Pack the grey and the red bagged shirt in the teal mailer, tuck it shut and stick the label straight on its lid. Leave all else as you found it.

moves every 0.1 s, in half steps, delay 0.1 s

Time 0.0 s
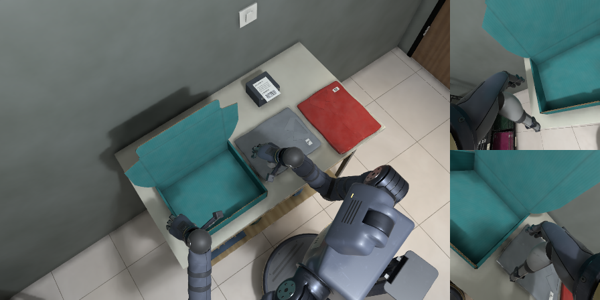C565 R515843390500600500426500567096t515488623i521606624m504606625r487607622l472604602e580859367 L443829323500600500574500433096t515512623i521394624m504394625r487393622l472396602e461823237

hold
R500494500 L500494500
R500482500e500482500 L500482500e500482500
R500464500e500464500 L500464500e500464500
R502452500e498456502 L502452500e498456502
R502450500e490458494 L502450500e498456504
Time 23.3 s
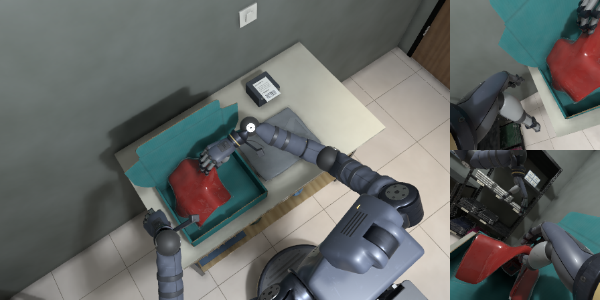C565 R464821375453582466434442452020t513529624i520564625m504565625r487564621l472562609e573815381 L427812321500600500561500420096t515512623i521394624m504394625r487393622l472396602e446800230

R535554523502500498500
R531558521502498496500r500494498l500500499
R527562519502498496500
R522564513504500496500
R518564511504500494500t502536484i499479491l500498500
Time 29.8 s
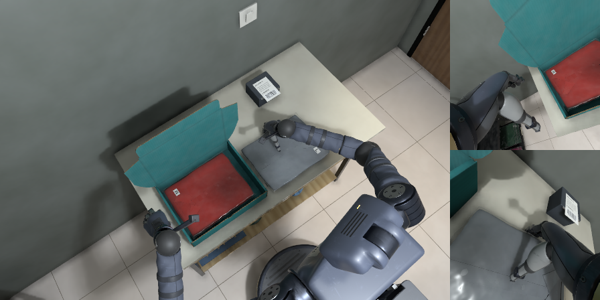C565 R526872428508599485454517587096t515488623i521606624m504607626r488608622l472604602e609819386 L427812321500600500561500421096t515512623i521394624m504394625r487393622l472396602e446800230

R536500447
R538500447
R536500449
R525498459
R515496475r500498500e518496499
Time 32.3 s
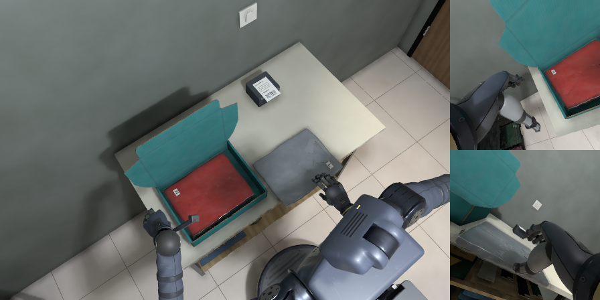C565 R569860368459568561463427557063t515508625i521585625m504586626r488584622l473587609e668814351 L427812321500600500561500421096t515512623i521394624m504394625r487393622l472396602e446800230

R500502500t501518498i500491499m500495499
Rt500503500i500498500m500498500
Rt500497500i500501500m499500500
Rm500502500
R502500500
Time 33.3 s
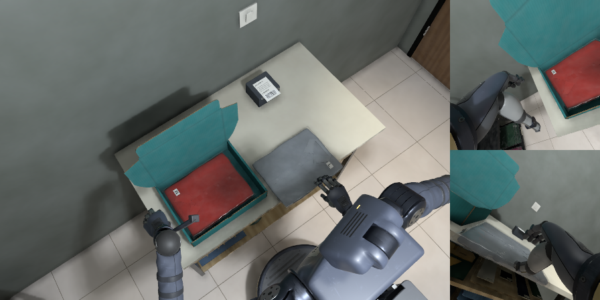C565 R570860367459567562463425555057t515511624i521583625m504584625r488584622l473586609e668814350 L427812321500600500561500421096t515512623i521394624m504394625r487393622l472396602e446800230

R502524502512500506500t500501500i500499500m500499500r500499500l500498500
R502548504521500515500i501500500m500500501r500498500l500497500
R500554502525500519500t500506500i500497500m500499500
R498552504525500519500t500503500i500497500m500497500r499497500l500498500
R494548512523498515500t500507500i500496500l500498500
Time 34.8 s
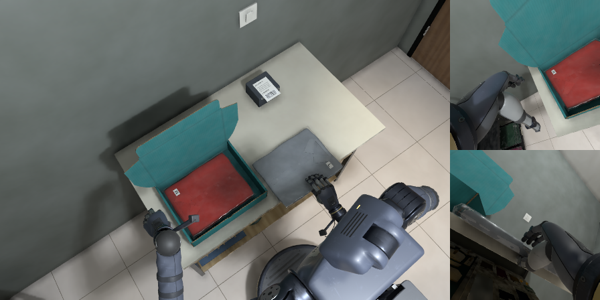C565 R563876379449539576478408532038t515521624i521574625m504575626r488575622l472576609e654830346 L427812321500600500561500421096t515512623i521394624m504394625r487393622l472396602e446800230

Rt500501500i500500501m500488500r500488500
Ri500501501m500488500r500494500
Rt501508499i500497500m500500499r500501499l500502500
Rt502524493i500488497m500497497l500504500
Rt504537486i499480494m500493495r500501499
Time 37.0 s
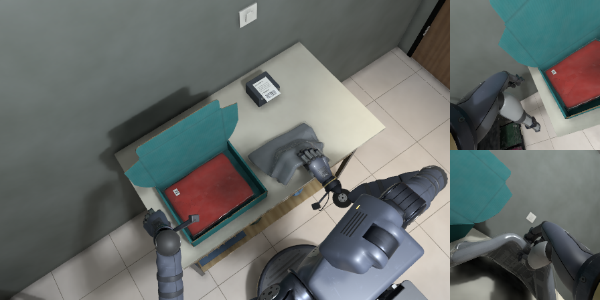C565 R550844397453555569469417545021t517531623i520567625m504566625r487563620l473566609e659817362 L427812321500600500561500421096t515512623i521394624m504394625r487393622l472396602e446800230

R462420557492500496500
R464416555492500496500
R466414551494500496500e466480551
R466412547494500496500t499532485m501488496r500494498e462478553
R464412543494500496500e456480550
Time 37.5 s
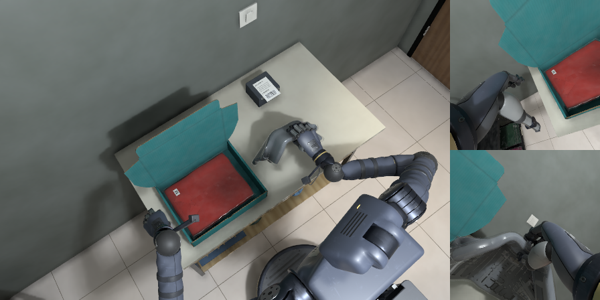C565 R540822413456562565465422551020t517531623i520567625m503566625r488563621l473566609e651813374 L427812321500600500561500421096t515512623i521394624m504394625r487393622l472396602e446800230

R459412535494500498500e446484548
R446424512496500498500e424502543
R430438485496498496500e401518534
R419462459e389530522
R418482443498498500500t498532485i501480493e388534506
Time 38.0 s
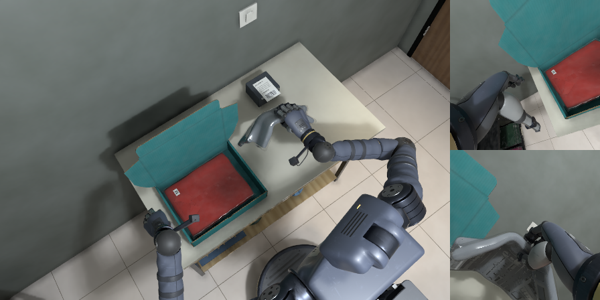C565 R526800418458567561462426555020t517531623i520567625m504566625r487563621l473566609e632812387 L427812321500600500561500421096t515512623i521394624m504394625r487393622l472396602e446800230

R420494435500496500500e392534494
R422496433500496500500e392528488
R422496433e393520482
R420496433498498500500e395514478
R420496431498496500500e399508472
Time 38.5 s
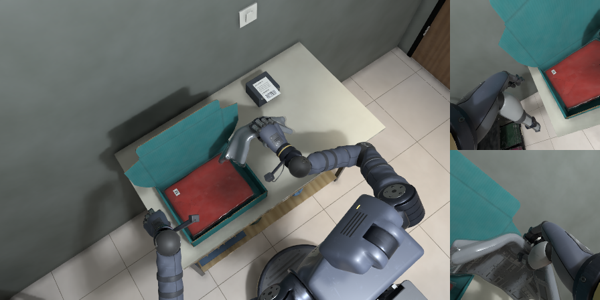C565 R504798401458569559460427555020t516531623i522567625m504566625r487564621l473566609e602820386 L427812321500600500561500421096t515512623i521394624m504394625r487393622l472396602e446800230

R422496431e405504469
R422496433500496500500e407498465
R422496435498496498500e411494461
R420500439e415490459
R418504443500496500500e423486459
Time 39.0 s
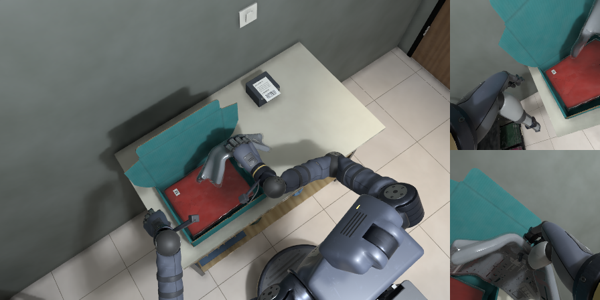C565 R481798383457570557457429556020t516531623i522567625m504566625r487564621l473566609e575821377 L427812321500600500561500421096t515512623i521394624m504394625r487393622l472396602e446800230

R421510459e439480470
R427516475500496500500e452466492
R432522490e460454509
R442522500e468454513
R466514503500498502500t498532486i499481493r501493498e482470509
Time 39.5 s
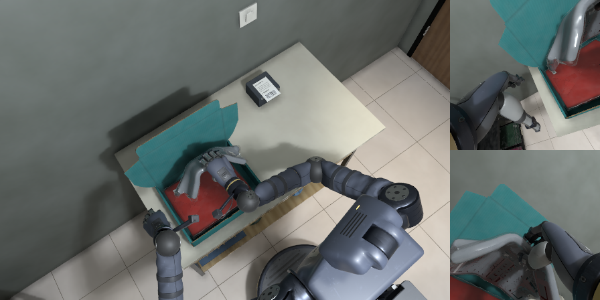C565 R460801373456571556455429555020t516531623i522567625m504566625r487564621l473566609e558813371 L427812321500600500561500421096t515512623i521394624m504394625r487393622l472396602e446800230

hold
R502498500
hold
hold
R502498500500500500500
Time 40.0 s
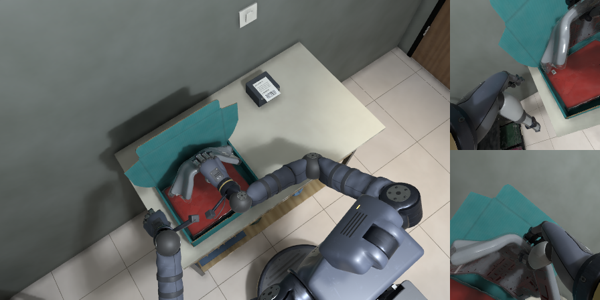C565 R455803373455570555455429554020t514530623i521566624m504566625r487564622l473566609e556809372 L427812321500600500561500421096t515512623i521394624m504394625r487393622l472396602e446800230

R498512504e502494506
R494536510e503484516
R498552506498500500500e503480520
R508556490496500498500e503482518
R519556477496500496500e504494508
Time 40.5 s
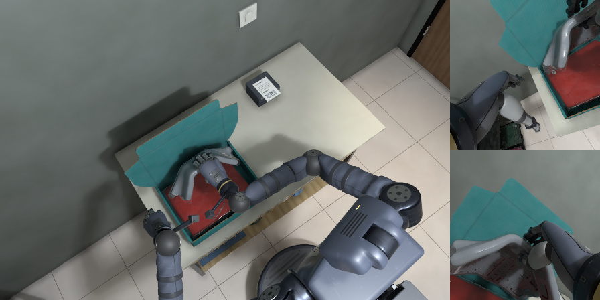C565 R454810375456571555455430555020t514530623i521566624m504566625r487564622l473566609e556807375 L427812321500600500561500421096t515512623i521394624m504394625r487393622l472396602e446800230

R523552467496500496500e506512496
R525552461494500494500e508526488
R527550461492500494500e509528484
R525552463490500492500e509528484
R523556467488500490500t501533485i499483494e509526484
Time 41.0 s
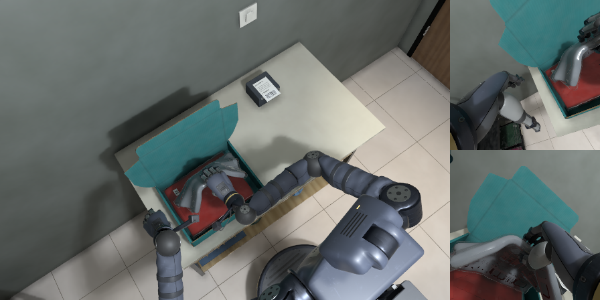C565 R461827365459576550452435559021t513530623i521565624m504566625r487565622l473566609e559811373 L427811321500600500561500421096t515512623i521394624m504394625r487393622l472396602e446800230

R517558475486500490500
R511558484484500489500
R506556490484500487500
R504554494486500490500
R502552498486500490500e504510492
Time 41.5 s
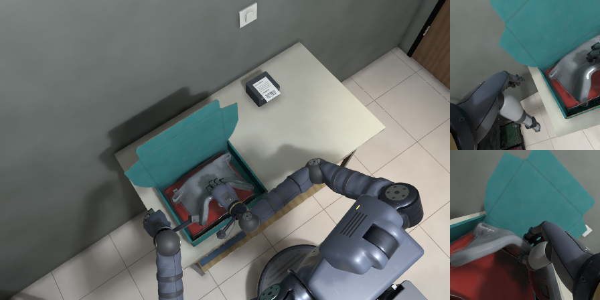C565 R465842359467585541446448566021t514530623i521566624m504566625r487565622l473566609e561817370 L427812321500600500561500421096t515512623i521394624m504394625r487393622l472396602e446800230

R500550500486500490500e504508494
R500538500490500494500t500518494i500491497m500494498r501496499e504508494
R502522498t499500500i500499500m500499500r500500501
R502508500t500498500i500502500m500502500r500502500l500502500
Rt500498500i500503500m500503500r500503500l500503500
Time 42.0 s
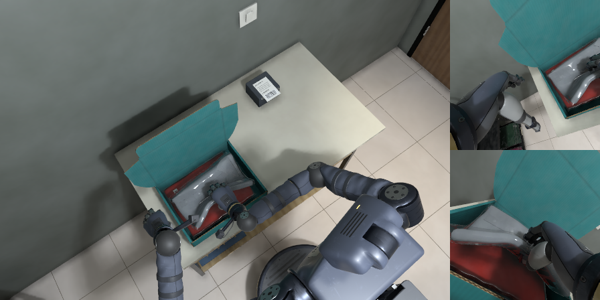C565 R465853359473591533443458571022t514529624i521566624m504566626r487565622l473566609e562820368 L427812321500600500561500421096t515512623i521394624m504394625r487393622l472396602e446800230

Rt500498500i500504500m500505500r500504499l500505500
Rt500491500i500508501m500508500r500510500l500510500
Rt501487500i500510501m500510500r500512500l500512500
Rt501490501i500507501r500509500
hold
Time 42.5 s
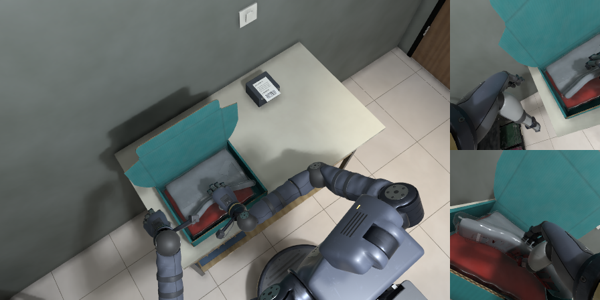C565 R465854359473591533443458571039t514520624i521574625m504574626r487574622l473577610e562820368 L427812321500600500561500421096t515512623i521394624m504394625r487393622l472396602e446800230

Ri500501500
R504488494t500499500i500502500m500502500r500502500l500502500 L496498502506496496500t500496501i500502501m500501500r500504500l500503502
R508468486 L488496506518488489500t500483504i500509503m500505501
R513446480500500498500t500496500i500505500m500504500r500505500l500504500 L484496507529484483500t500496501i500504501m500505500r500505500l500503502
R515428477496500496500e481468517 L482496509531482481500t500497500i500505500m500505500r500505500l500503502
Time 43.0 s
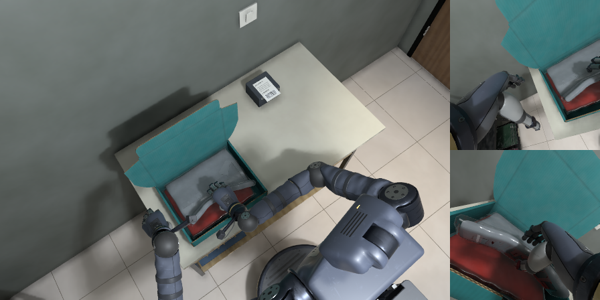C565 R466850357473591533443458570050t515514625i521579626m504580626r487580622l473582609e562819368 L426811322504600506564502423096t515507624i521397625m504395625r488396622l472398603e447801229

R526422489492502502500t501496500i500504500m500503500r500504500l500503500e489458536 L480494509531482481500t500501498i500502499m500504499r500505500l500504502
R542426513488508514500e520476543 L480496511531482481500t500498499i500503499m500504499r500505500
R552444546481512527500t500501500i500499500m500499500r500499500l500499500e558502546 L482496513529482481500t500496500i500505500m500505500r500505500l501507503
R561470574479516537500e592520549 L482496513529482481500t500494500i500506500m500506500r500505500l500502501
R565488590478520543500t500504500r500496500l500496500e614528544 L479496515531482481500t500494500i500506500m500507500r500505500l500508503
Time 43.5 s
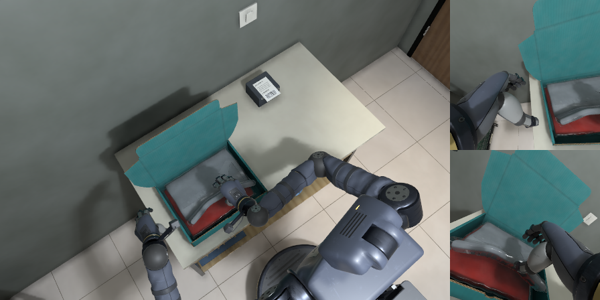C565 R475831358466590525450460577058t515510625i521583626m504583626r487584622l473586609e566814377 L421810326518591537577510437083t515502624i521404625m504403625r488404622l472403606e452809226

R563494592478520545500t501515498i499493499m501496499e621524534 L475496517531482481500t500495500i500505500m500505500r500505500l500502501
R561498590480520545500t500501500i500499500m500499500r500496500l500496500e621518526 L473496517529482481500t500495500i500506500m500511500r500510500l500509502
R561498590480520545500t501513498i500492499m500494499e617514516 L471496517529482481500t500495500i500506500m500505500r500505500
R561498590478520545500t499498500i500497500m500497500r500497500e614510506 L467496521531482481500t500489500i500506500m500511500r500510500l500506501
R561496590478518545500t500506500i500496500m500498500r500497500l500497500e608504500 L465496525531482481500t500489500i500506500m500501500r500505500l500503500
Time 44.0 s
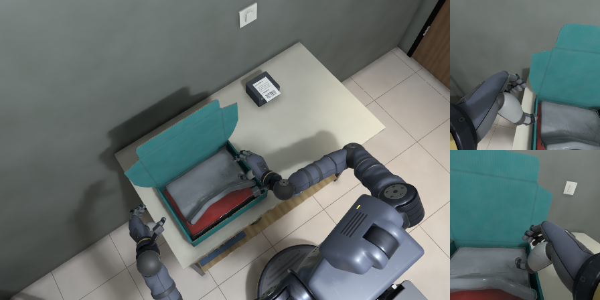C565 R491829383434573518483463591045t515519624i521579625m504580625r487579622l473581609e598820386 L414808332525572564588509454064t515494624i521414625m504415625r488414622l472414609e459819231

R557492594478518545500t501514497i500492499m500496499r500495500l500496500e596496497 L459496531529484481500t500498500i500503500m500503500r500503500l500503500
R550486600478518543500t500500501i500499500m500499500e580488499 L449496536529484481500t500497500i500505500m500505500r500505500l500504500
R540476606479514539500t500509498i500494499m500495499r500496500l500496500e562480504 L440496542527486483500t500497500i500505500m500510500r500505500l500504500
R526464607479510531500t499492502i500501501m500498501l500498500e544472512 L434494546520492487500t500496500i500505500m500505500l500504500
R510452604479504523500t499500500m500500501r500498500l500498500e519464521 L430492548514496491500t500496500i500505500m500505500r500505500l500504500
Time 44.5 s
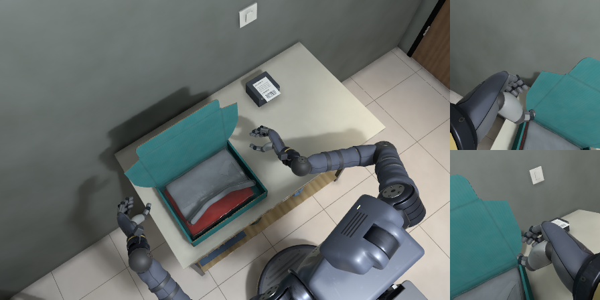C565 R505824410412544518510482598031t516527623i521572625m504575625r487574622l473576609e623817386 L401806342525547585595503470048t515485624i521421625m504422625r488422622l472419609e461826243

R494440600484498513500t500493502m500498501e501454532 L428492549510498494500t500496500i500505500m500503500r500505500l500504500
R481432593486494505500m500498500e485442541 L428494549506502496500t500496500i500505500l500504500
R469426589488490498500e470432547 L428494549502504498500t500499500i500501500m499500500l500503500
R474440565492490496500t500499500e473444535 L445494538t500490498i500505499m500503499
R487470530e487472516 L473496517500500502500t500498500i500501500m500501500
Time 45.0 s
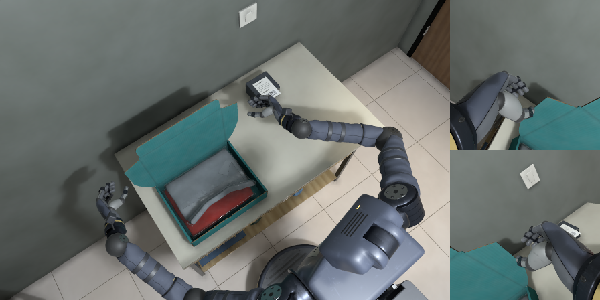C565 R502807437407537509509499600034t515522625i521572625m504572625r487572622l473574609e622803395 L382803356529537588595499469036t515480624i521428625m504428625r488428622l472425609e452816262

Lt500492499i500504500m500502500
Lt500503501i500499501m500499501
Li500499500
hold
hold
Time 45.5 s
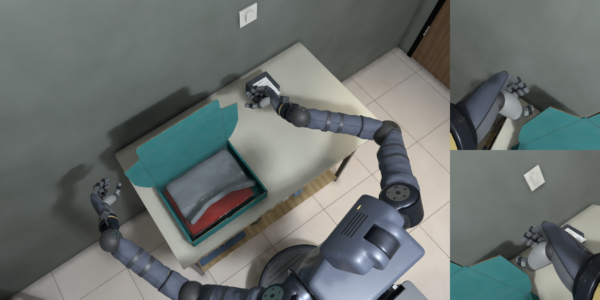C565 R500803440407537506507500600034t515522625i521572625m504571625r487572622l473574609e621800397 L379803358528537588595500469031t515476624i521430625m504429625r488428622l472426609e450814265

R498502500 L498502500
hold
R500500500
hold
L500500502
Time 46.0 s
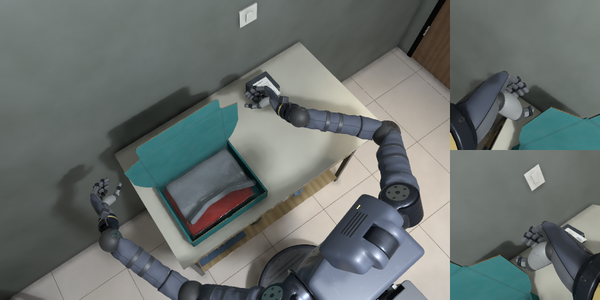C565 R500803440407537506507500600034t515522625i521572625m504571625r487572622l473574609e620800397 L378803358528537588595500469033t515477625i521429625m504428625r488428622l472426609e450814266

R500500496502498498500t500502500i500499500r500498500l499498500
R501510470516484495500t500506499i500497500m500499500
R504518444530468489500t500503500i500496500m500497500r500497500l500498500
R504522432534460487500t500509498i500495499m500497499l500497500
R503524430537460485500t500501500i500497500m500497500r500497500l500497500
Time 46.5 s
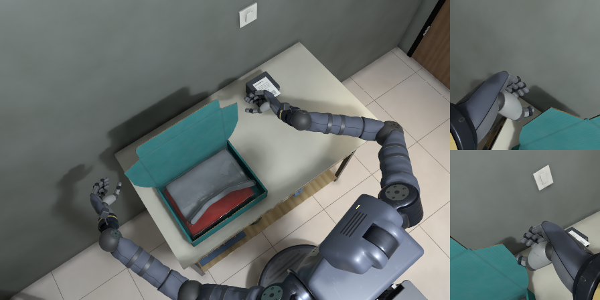C565 R500806434409541500494488599029t515526624i521569625m504570625r487570622l472573609e624800397 L378803358528537588595500469033t515477625i521429625m504428625r488428622l472426609e450814266

R499524430537460485500t500505499i500497500l500497500
R494524432536460487500t501511497i500494498m500497499r500497500l500497500
R486526431536460487500t500499500i500499500m500499500
R478528431537460485500t500507498i500495499m500497499r500497500l500497500
R468528431537460485500t499494502i500501501m500498501
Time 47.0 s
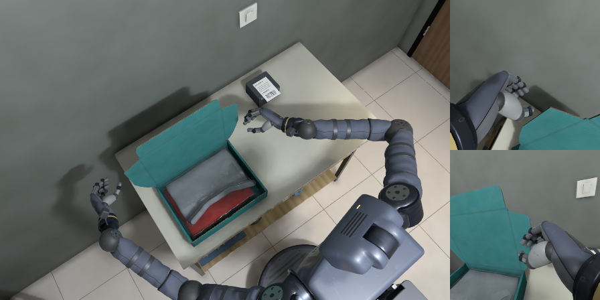C565 R499813414419556484456459580014t516536622i521563624m504566624r487566622l472568609e629796397 L378803358528537588595500469033t515477625i521429625m504428625r488428622l472426609e450814266

R456530430534460487500t500502500i500499500m500499500r500498500l500498500e453464524
R444532432534460487500t501512496i500494498m500497499e435462526
R434534434537460485500t500500501i500500501m500499500r500499500l500498500
R428536433537460485500t500505499i500497500m500497500r500499500
R426536431537462485500t499492503i500502501m500499501r500498500l500498500
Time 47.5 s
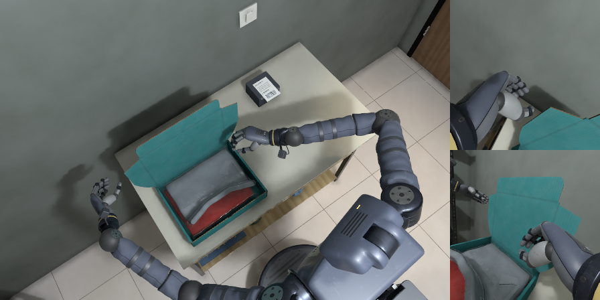C565 R487823395435573478426446539005t516541621i521559624m504563624r487563622l473566609e614787403 L378803358528538588595500469033t515477625i521429625m504428625r488428622l472426609e450814266

R426536429537462485500t500499500i500499499
R428536431537462485500t501506498i500496498m500498499l500499500
R432544434532464487500t500499500i500501500m500499500r500499500l500499500
R442554438528468489500t501506499i500498500m500498500
R468562455518480493500t501512496i499494499m500496499
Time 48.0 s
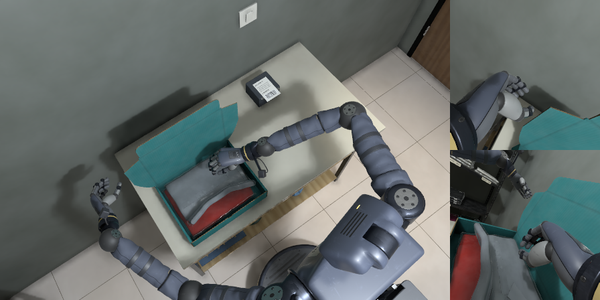C565 R467835376453587486413452491005t516540622i521558623m504561624r487561622l473564609e582774402 L378803358528538588595500469033t515477625i521429625m504428625r488428622l472426609e450814266

R493564474508492498500t502518493i499490497m500495498
R513558478t499491503i500503502m500500501
R521546475500500500500
R523530469
R523516463
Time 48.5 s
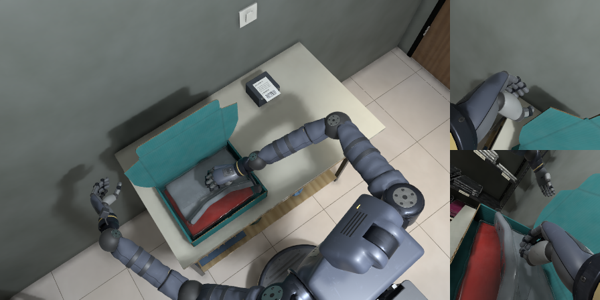C565 R465851367458590489413456478005t515539623i521559625m504559625r487561622l473563609e575783398 L378803358528538588595500469033t515477625i521429625m504428625r488428622l472426609e450814266

R523516465i500501500
R521518469
R519522475
R517526481
R513530482e504528492
